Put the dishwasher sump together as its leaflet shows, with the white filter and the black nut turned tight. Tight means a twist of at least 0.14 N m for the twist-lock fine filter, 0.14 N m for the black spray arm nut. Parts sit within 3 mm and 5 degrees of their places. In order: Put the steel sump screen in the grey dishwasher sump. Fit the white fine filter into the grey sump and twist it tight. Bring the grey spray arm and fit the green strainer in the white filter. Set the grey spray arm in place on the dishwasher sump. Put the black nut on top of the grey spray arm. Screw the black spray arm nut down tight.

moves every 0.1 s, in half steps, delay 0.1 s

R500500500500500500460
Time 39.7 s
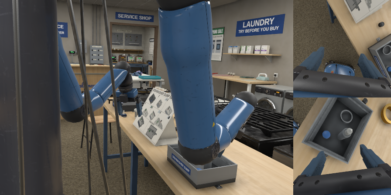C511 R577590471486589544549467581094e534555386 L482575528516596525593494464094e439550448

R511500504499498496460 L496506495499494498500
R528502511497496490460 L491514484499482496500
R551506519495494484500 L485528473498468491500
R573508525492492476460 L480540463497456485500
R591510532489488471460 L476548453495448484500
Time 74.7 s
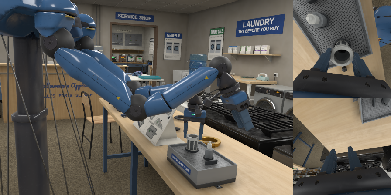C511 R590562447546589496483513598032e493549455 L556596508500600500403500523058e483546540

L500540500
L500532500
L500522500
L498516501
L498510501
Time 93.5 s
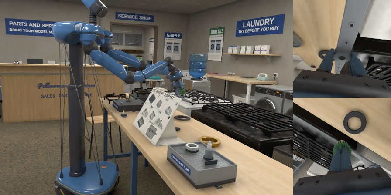C511 R569567702547588503424539552005e468548694 L576595763512590457596500527043e491528792

B501483502
B501479503
B501475503
B502472504
B502468504
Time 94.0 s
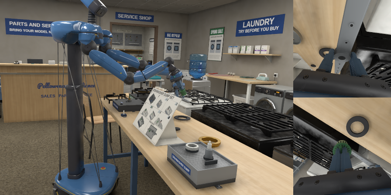C511 R569567693547588504423539551005e468548685 L576595755512590458596500528043e490528783

B502464505
B502460505
B503457506
B503454506
B503451507
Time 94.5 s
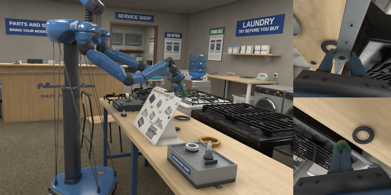C511 R569567676547588505422539549005e469548666 L575595738513590458595500530043e488528764

L500498500 B503448507
B503445508
B503442508
B503440508
B504438508
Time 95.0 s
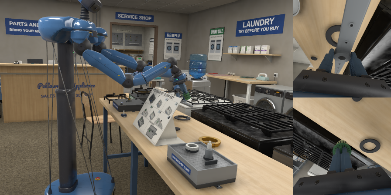C511 R569567652547588506421539547005e470548638 L573595714514590458594500533043e486528737

B504435509
B504433509
B504432509
B504431509
B504429510
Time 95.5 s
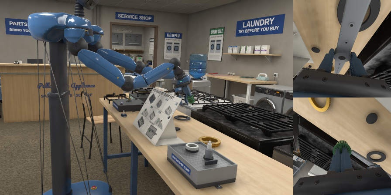C511 R571567621546588508419539544005e472548605 L573595683515590459593500536043e485528704

B505428510
B505428510
B504428509
B504427510
B505427510
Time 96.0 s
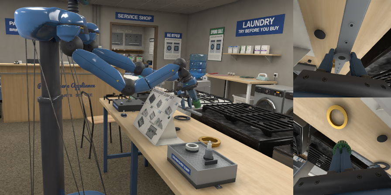C511 R574567588546588510418539541005e476548568 L574595650517590459592500539043e485528668

B505427510
B504428509
B504428510
B504429510
B504431509
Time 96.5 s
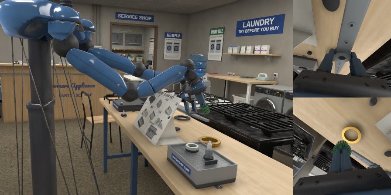C511 R579567554546588511416539538005e481548531 L576595617519590460590500543043e487528631

B504432509
B504434509
B504436509
B504438508
B504439508
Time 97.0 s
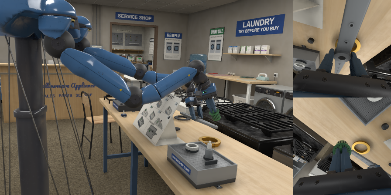C511 R584567524545588513415539535005e487548497 L579595586520590461589500546043e489528597

B503442508
B503445508
B503448507
B503451506
B503455506
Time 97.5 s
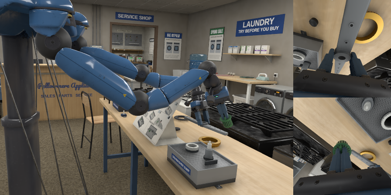C511 R589567498545588514414539532005e493548468 L582594560521590462587500549043e492528568

B503458506
B502461506
B502464505
B502468504
B501472503
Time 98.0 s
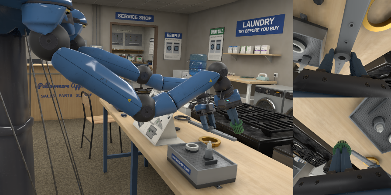C511 R594567479545588515413539531005e498548447 L586595541522590462586500551043e495528548

B501476503
B501480503
B501484503
B501488502
B500492501
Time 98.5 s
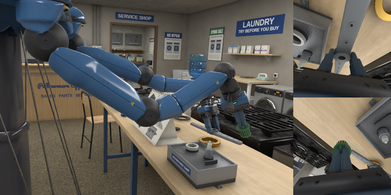C511 R596567469544588516413539529005e501548436 L587595531522590462586500552043e497528536

hold
hold
hold
hold
hold
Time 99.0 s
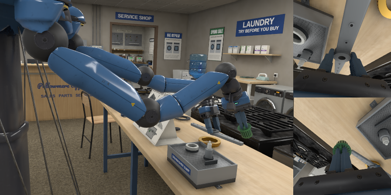C511 R596567468544588516413539529005e502548434 L587595529523590462585500552043e497528534

hold
hold
hold
hold
hold
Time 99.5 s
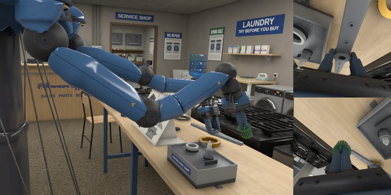C511 R597567468544588516413539529005e502548434 L588595529523590462585500552043e497528534

R496504518496494501500 L499492516500496500500
R490512537492486503500 L499482533500492500500
R482520560489476506500 L499472553500488500500
R474528579483468507500 L498466568500486500500
R464530589481464511500 L498460581500482500500
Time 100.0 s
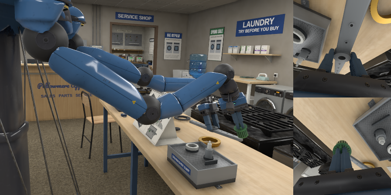C511 R594570475540590516409538518005e502546438 L588591536525590464582500557043e496529537

R451532588482464513500 L497456587500482500500
R437534579483466517500 L499458580500482500500
R424534569484470522500 L498464568500484500500
R413530554485476523500 L500472550500488500500
R408526543485480523500 L498482531500492500500
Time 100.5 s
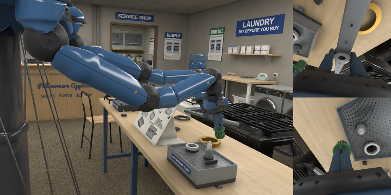C511 R579579498522597510405523481005e500538451 L587580558530590468572501570043e495523547

R411528534488484524500 L499490516
R421530528491486522500
R446530518493492515500
R472526509496496508500
R488516504
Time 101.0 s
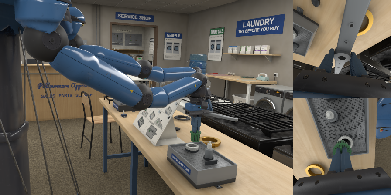C511 R558588507502600501406502466005e494540458 L587578562531590469569501572043e495520550

hold
hold
R500498500500500500500
hold
hold
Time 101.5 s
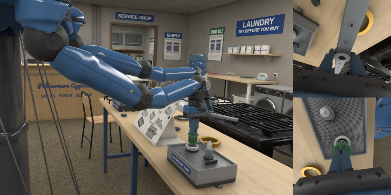C511 R556590508500600500406500465005e494540458 L587578562531590469569501572043e495520550

R499508498
R499518498
R499524498
R499526498
R499534498
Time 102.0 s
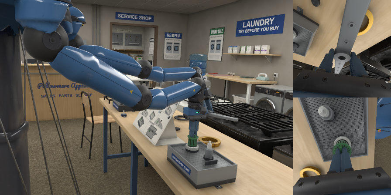C511 R556593508500600500406500465005e494540458 L587578562531590469569501572043e495520550

R499538498
R500534500
R500524500
R500510500
hold
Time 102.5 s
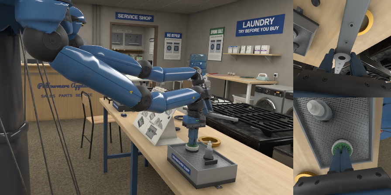C511 R556602508500600500406500465005e494541458 L587578562531590469569501572043e495520550

hold
R499500498500500500515
hold
R500498500
hold
hold
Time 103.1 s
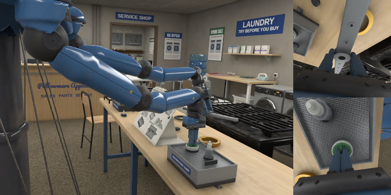C511 R556603508500600500406500465013e494541458 L587578562531590469569501572043e495520550

R499500498
hold
hold
hold
R497482500 L503498483500502500500
R495466496502500499500 L505498464500506500500
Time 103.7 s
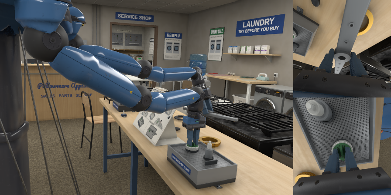C511 R556603508500600500406500465020e494541458 L587578562531590469569501572043e495520550

R482466486505500494500 L508500450500508500500
R468472474508500491500 L509502441500508500500
R457480465509500488540 L507500432500510500500
R448492456511500484500 L507500425500512500500
R438504454513500483500 L507500418500514500500
